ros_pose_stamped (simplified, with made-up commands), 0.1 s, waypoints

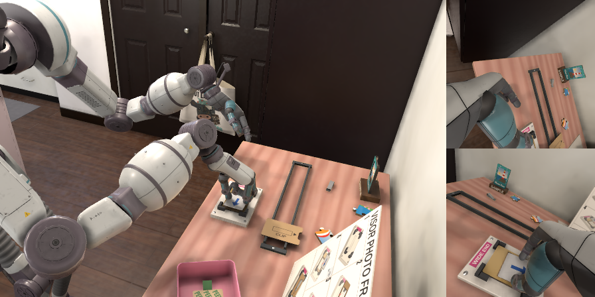R 761 76 42, 1 12 -99, 99 -14 -1, 19, tips 21 30 153, 22 86 154, 9 54 85. L 726 303 141, 49 -81 -31, -44 -54 72, 40, tips 21 -17 153, 22 -99 154, 9 -55 93. Base. Camera 878 -798 776, -16 83 -54, 97 22 4
right_pose: {position: {x: 0.7607, y: 0.0756, z: 0.0419}, orientation: {x: -0.754, y: -0.654, z: -0.042, w: 0.040}}
right_gripper: {position: 0.0194}
right_thumb: {thumb_x: 0.0214, thumb_y: 0.0304, thumb_z: 0.1527}
right_index: {index_x: 0.0224, index_y: 0.0862, index_z: 0.1543}
right_middle: {middle_x: 0.0089, middle_y: 0.0542, middle_z: 0.0852}
left_pose: {position: {x: 0.7262, y: 0.3033, z: 0.1414}, orientation: {x: 0.805, y: -0.068, z: 0.348, w: 0.476}}
left_gripper: {position: 0.0400}
left_thumb: {thumb_x: 0.0215, thumb_y: -0.0165, thumb_z: 0.1531}
left_index: {index_x: 0.0217, index_y: -0.0992, index_z: 0.1543}
left_middle: {middle_x: 0.0089, middle_y: -0.0547, middle_z: 0.0933}
base: {forward: 0.0000, left: 0.0000, turn_left: 0.000}

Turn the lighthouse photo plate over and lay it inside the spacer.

right_pose: {position: {x: 0.7608, y: 0.0756, z: 0.0427}, orientation: {x: -0.752, y: -0.657, z: -0.037, w: 0.037}}
right_gripper: {position: 0.0228}
right_thumb: {thumb_x: 0.0214, thumb_y: 0.0274, thumb_z: 0.1528}
right_index: {index_x: 0.0224, index_y: 0.0891, index_z: 0.1543}
right_middle: {middle_x: 0.0088, middle_y: 0.0543, middle_z: 0.0881}
left_pose: {position: {x: 0.7263, y: 0.3034, z: 0.1415}, orientation: {x: 0.804, y: -0.069, z: 0.347, w: 0.479}}
left_gripper: {position: 0.0402}
left_thumb: {thumb_x: 0.0215, thumb_y: -0.0169, thumb_z: 0.1531}
left_index: {index_x: 0.0217, index_y: -0.0990, index_z: 0.1543}
left_middle: {middle_x: 0.0089, middle_y: -0.0547, middle_z: 0.0934}
base: {forward: -0.0002, left: -0.0004, turn_left: 0.000}
